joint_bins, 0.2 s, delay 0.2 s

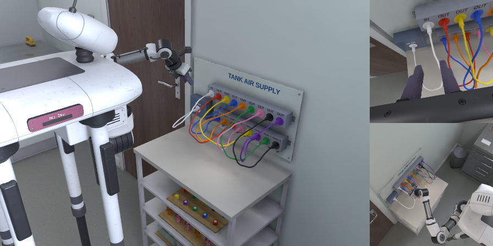R joints -86 108 62 118 -94 -75 -42, 714 141 370, 62 2 -79, 3 -100 -1, 30. Torso joints 654. Base. Camera -256 -932 924, 59 66 -47, 75 -66 0

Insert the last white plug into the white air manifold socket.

124 127 123 131 125 125 128 70 128 128 128 128
